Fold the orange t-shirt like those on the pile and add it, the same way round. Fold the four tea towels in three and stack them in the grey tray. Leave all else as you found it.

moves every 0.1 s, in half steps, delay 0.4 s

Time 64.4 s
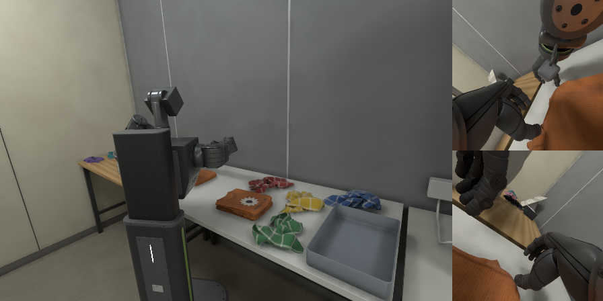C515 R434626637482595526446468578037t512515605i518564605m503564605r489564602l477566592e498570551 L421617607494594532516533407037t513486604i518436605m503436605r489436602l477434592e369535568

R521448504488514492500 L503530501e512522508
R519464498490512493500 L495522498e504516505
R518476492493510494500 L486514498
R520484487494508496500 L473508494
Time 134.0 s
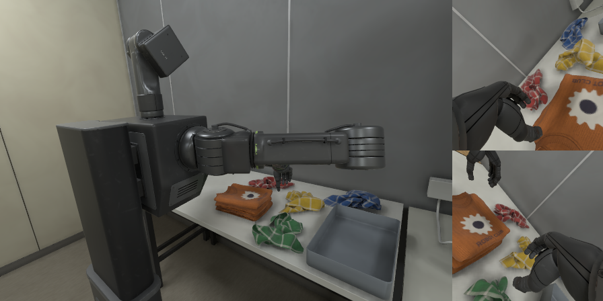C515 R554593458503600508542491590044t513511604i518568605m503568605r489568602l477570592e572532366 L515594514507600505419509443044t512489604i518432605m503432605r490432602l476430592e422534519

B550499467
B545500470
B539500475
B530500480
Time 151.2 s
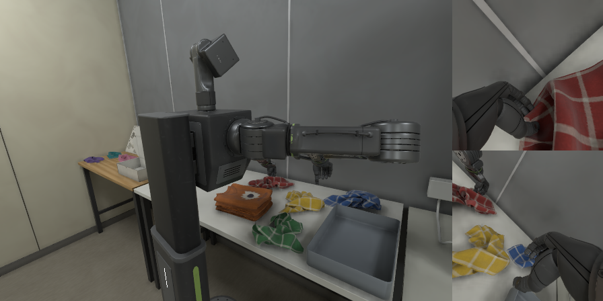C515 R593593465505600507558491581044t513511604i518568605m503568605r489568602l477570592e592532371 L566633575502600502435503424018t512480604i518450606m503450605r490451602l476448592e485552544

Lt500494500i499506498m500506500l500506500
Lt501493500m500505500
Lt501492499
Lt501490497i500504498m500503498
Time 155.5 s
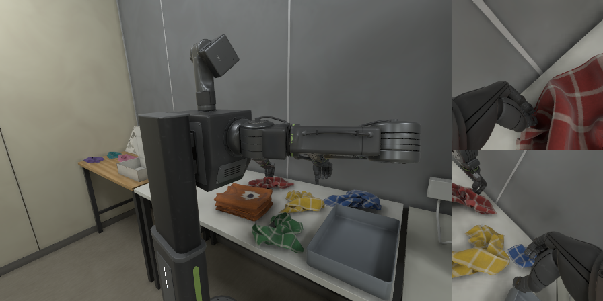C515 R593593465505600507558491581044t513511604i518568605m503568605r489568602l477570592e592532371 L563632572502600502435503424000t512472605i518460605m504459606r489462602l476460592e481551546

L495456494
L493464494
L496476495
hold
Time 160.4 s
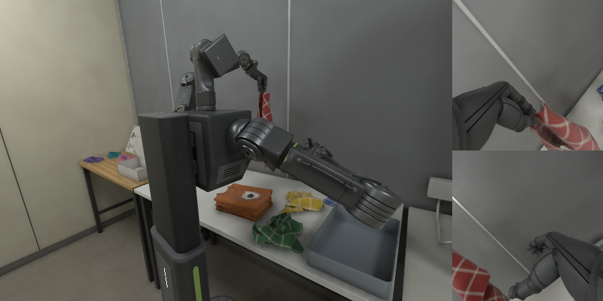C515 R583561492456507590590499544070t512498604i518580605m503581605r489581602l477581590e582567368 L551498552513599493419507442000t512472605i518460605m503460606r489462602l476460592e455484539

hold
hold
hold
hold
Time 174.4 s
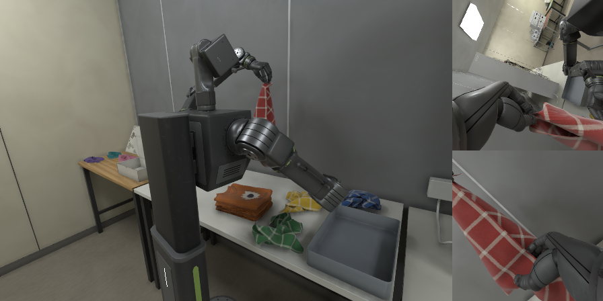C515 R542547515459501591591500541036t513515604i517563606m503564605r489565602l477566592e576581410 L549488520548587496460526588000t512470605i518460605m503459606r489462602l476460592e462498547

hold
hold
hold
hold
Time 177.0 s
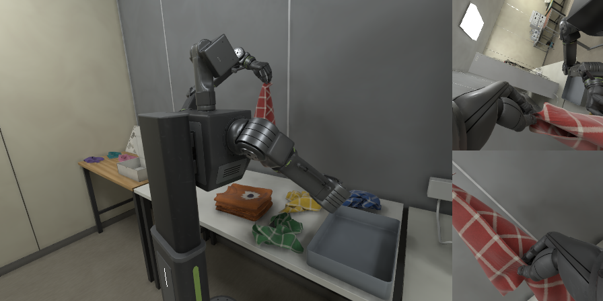C515 R544548515459501591591500541000t513529606i518542606m503542607r489541603l477543592e577581409 L549488520548587496460526588000t512470605i518460605m503459606r489462602l476460592e462498547

hold
hold
hold
hold
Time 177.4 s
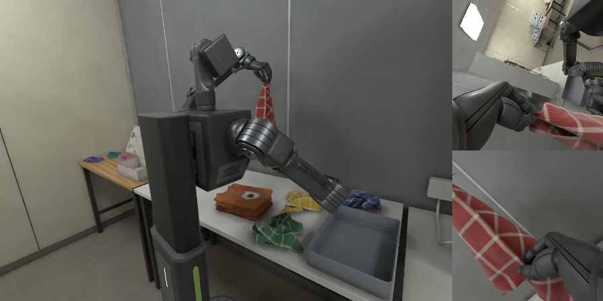C515 R544548515459501591591500541000t513530605i518542606m504542606r489538602l477540592e577581409 L549488520548587496460526588000t512470605i518460605m503459606r489462602l476460592e462498547

hold
hold
hold
R501498493497500499500 L498500501501496502500
R506498489494500496500 L497502503499492503500
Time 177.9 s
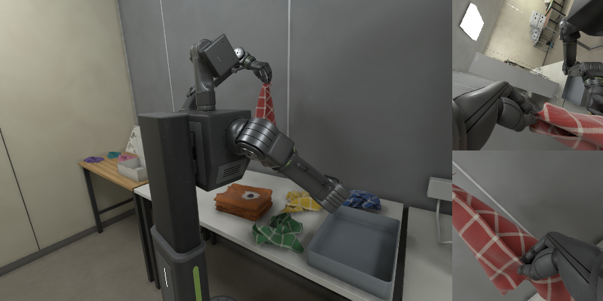C515 R544548515459501591591500541000t514530605i518542605m505542606r489538602l477540592e577581409 L549488520548587496460526588000t512470605i518460605m503459606r489462602l476460592e462498547

R508498483490502493500e525474491 L497504508497486503500
R511498480485500491500e530466489 L496506511495482504500e481498502
R513496479483500490500e532460488 L495506513495480504500e478498501
R515494476480500489500 L494506516495478504500e477498502
R517492475479500487500 L493508518494476505500e477500502
R518490472476500486500 L494510520494474505500
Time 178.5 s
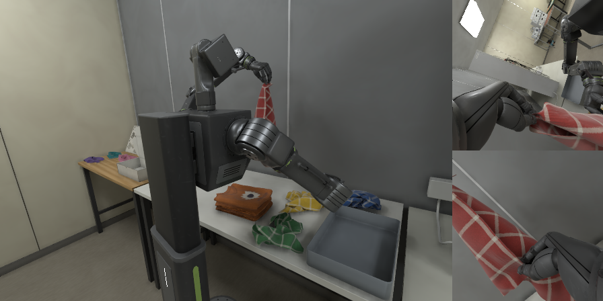C515 R545549513460505591592499540000t514530605i518542605m505542606r489538602l477540592e579578407 L549489522547588497455527585000t512470605i518460605m503459606r489462602l476460592e460499547

R521488473474500485500 L493510523492470506500
R521484473473500484500 L493510523494468505500
R521480473473500484500 L492510526492468506500
R521478473470500483500 L492512526492466508500
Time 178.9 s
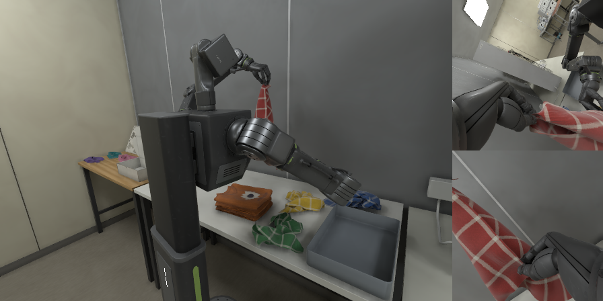C515 R548548510460515590591499540000t514530605i518542605m505542606r489538602l477540592e583573406 L548490524546589500446528579000t512470605i518460605m503459607r489462602l476460592e457498547

R521474473469500483500e531424497 L491512528491466509500
R522470475468500482500e533408496 L491512528491464509500
R523468477468500482500e530394498 L491512530491462509500
R523464479467500480500e525386498 L491512530491462509500
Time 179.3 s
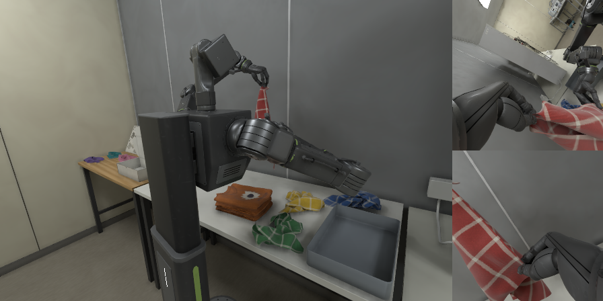C515 R552547506463534587591496541000t514530605i518542605m505542606r489538602l477540592e590561404 L547492529542591504431529566000t512470605i518460605m503459607r489462602l476460592e452499548

R522460481465500481500e521382497 L491514530491462509500
R522456481465500481500e513380499 L490514531490462507500
R519454485465500481500e506384499 L490514533492460508500
R520452487465500481500e499384498 L490514533492460508500
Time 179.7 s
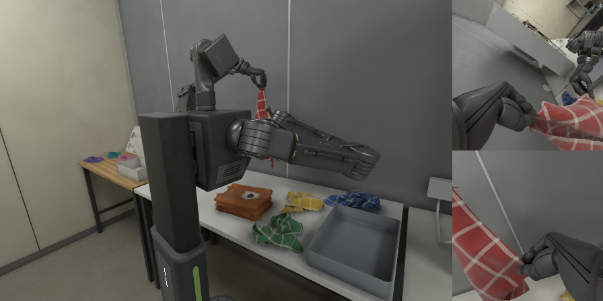C515 R556543502467552579591494541000t514530605i518542605m505542606r489538602l477540592e595546404 L546494534536593507418529549000t512469604i518460605m503459607r489462602l476460592e448498547

R517450490465498481500e489380500 L490512531491460509500
R518448492465500481500e481376502 L491514530491460509500
R515446495466500482500e473378503 L491512530491462509500
R514444498468500482500e467382504 L491512530491462509500
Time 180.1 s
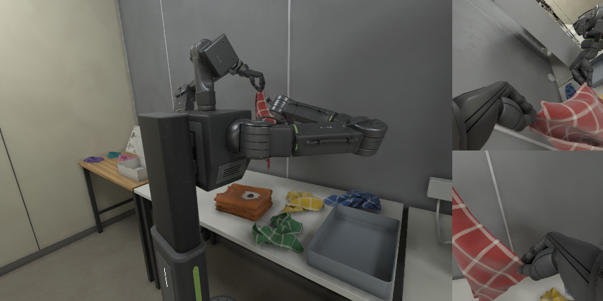C515 R559537499474569567590492543000t514530605i518542605m505542606r489538602l477540592e596527404 L544497540531595509408527529000t512469604i518460605m503459607r489462602l476460592e445498547

R514442502468500482500e460390509 L491512530492464508500
R512442503470500481500e455396511 L491512530492464508500
R510444507470500483500e450402516 L493514527492466508500
R508444508473500484500e446408517 L493512527492466506500
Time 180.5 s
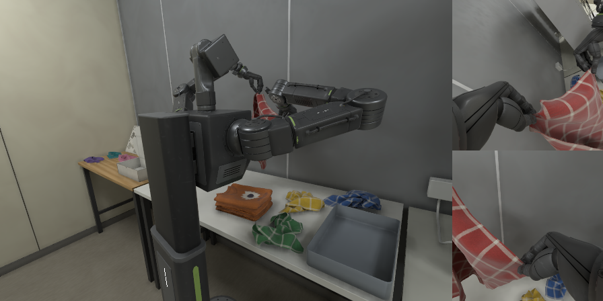C515 R562530498481582555589491544000t514530605i518542605m505542606r489538602l477540592e594512404 L543499545525596509403524509000t512469604i518460605m503459607r489462602l476460592e444497546

R507446510473500484500e443416519 L494510525492468506500
R507448510474500485500e442424522 L493510523494470505500
R506450513476500486500e441432524 L495510522494472505500
R504454514479500487500e441438524 L494508520494474507500
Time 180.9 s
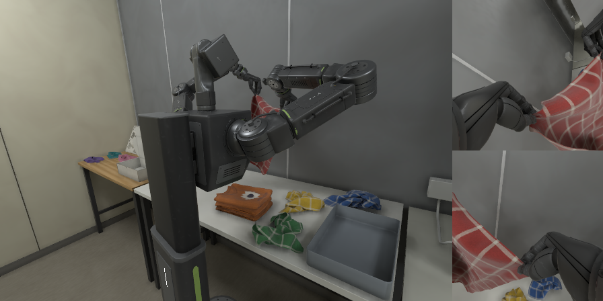C515 R565522499489591539588490546000t514530605i518542605m505542606r489538602l477540592e587495405 L541501550519598509403520489000t512469604i518460605m503459607r489462602l476460592e443496546

R502458514481500487500e443446525 L495506518494476507500
R501462513482500488500e445454524 L496506515495480504500
R500466511484500489500e451462524 L497506512497482503500
R500472509488500492500e459470521 L496504511497486503500
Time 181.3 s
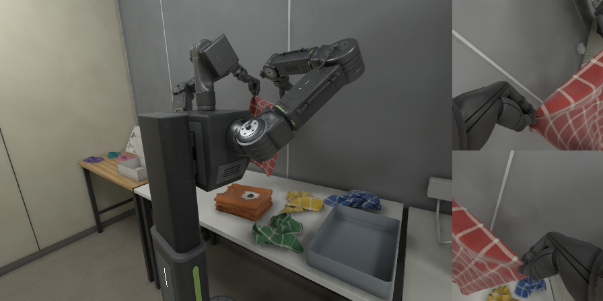C515 R566513501498597524587490548000t514530605i518542605m505542606r489538602l477540592e576479409 L540504555514599507406515470000t512469604i518460605m503459607r489462602l476460592e444494545

R500480504e473480514 L498502505499490503500
R500490500497500497500 L498500501
hold
R500498496
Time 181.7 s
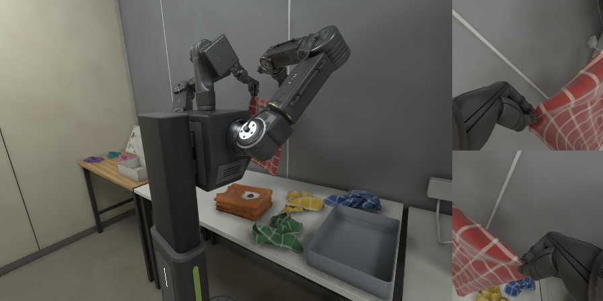C515 R567508503503599515587490549000t514530605i518542606m505542606r489538602l477540592e569474412 L540505558511599505409512460000t512469604i518460605m503459607r489462602l476460592e444494545

hold
hold
hold
hold
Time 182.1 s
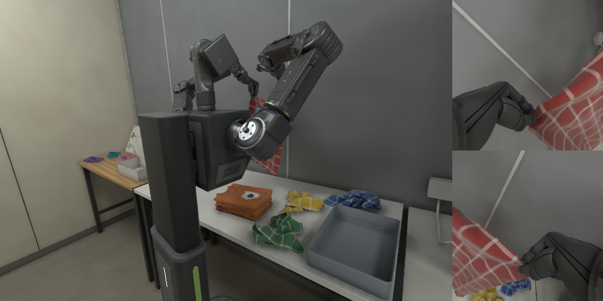C515 R567506504506599511586490549000t514530605i518542606m505542606r489538602l477540592e565471413 L539505559509599505411511456000t512469604i518460605m503459607r489462602l476460592e445493544

L500498496
hold
hold
L500498496
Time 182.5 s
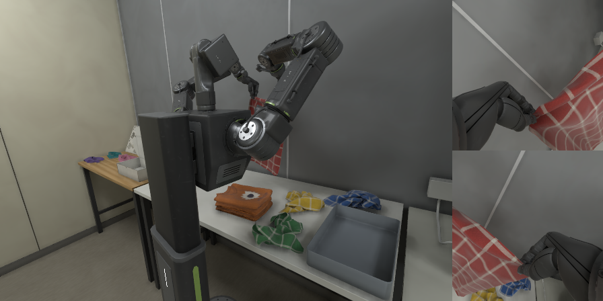C515 R567506504506599511586489549000t514530605i518542606m505542606r489538602l477540592e565471413 L539505559509599505411511456000t512469604i518460605m503459607r489462602l476460592e445493544

hold
hold
hold
hold
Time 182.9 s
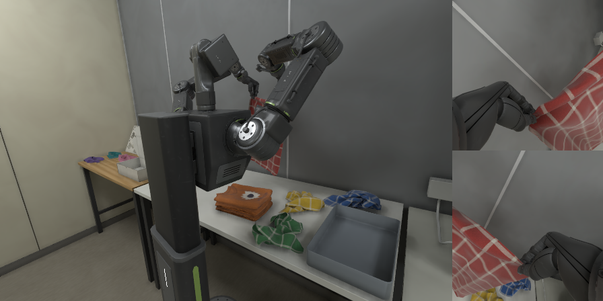C515 R567506504506599511586489549000t514530605i518542606m505542606r489538602l477540592e565471413 L539505559509599505411511456000t512469604i518460605m503459607r489462602l476460592e445493544

hold
hold
hold
hold
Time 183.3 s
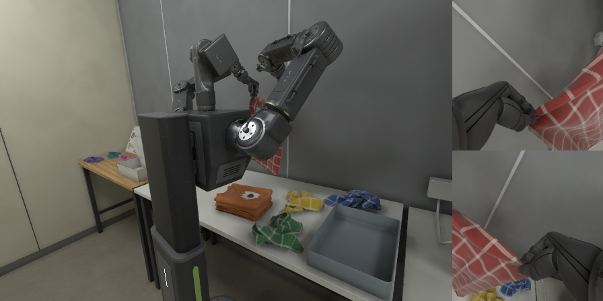C515 R567506504506599511586489549000t514530605i518542606m505542606r489538602l477540592e565471413 L539505559509599505411511456000t512469604i518460605m503459607r489462602l476460592e445493544

hold
hold
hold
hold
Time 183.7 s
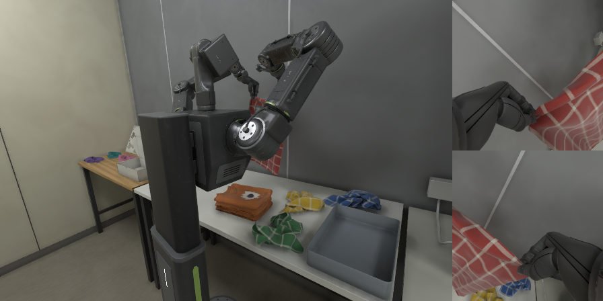C515 R567506504506599511586489549000t514530605i518542606m505542606r489538602l477540592e565471413 L539505559509599505411511456000t512469604i518460605m503459607r489462602l476460592e445493544

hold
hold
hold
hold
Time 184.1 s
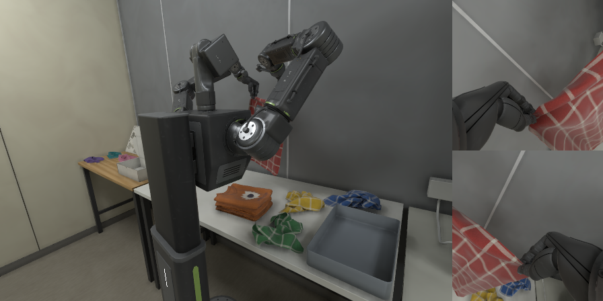C515 R567506504506599511586489549000t514530605i518542606m505542606r489538602l477540592e565471413 L539505559509599505411511456000t512469604i518460605m503459607r489462602l476460592e445493544

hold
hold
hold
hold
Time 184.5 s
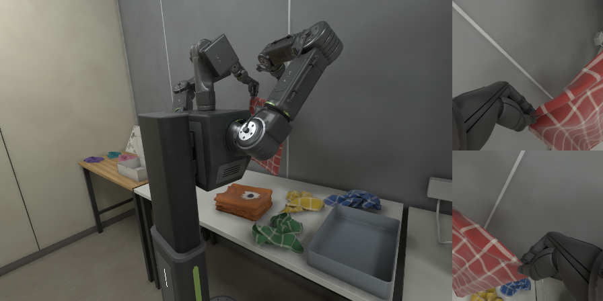C515 R567506504506599511586489549000t514530605i518542606m505542606r489538602l477540592e565471413 L539505559509599505411511456000t512469604i518460605m503459607r489462602l476460592e445493544

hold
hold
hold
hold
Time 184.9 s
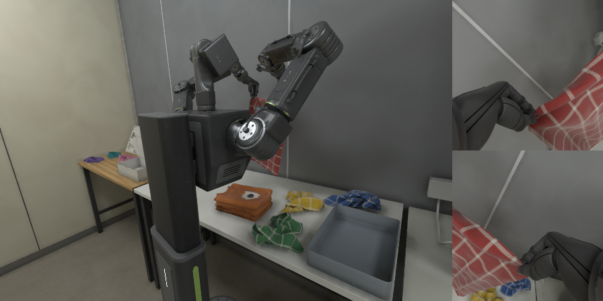C515 R567506504506599511586489549000t514530605i518542606m505542606r489538602l477540592e565471413 L539505559509599505411511456000t512469604i518460605m503459607r489462602l476460592e445493544

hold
B500500499
B499501494
B498501485
B497502476
B496503468
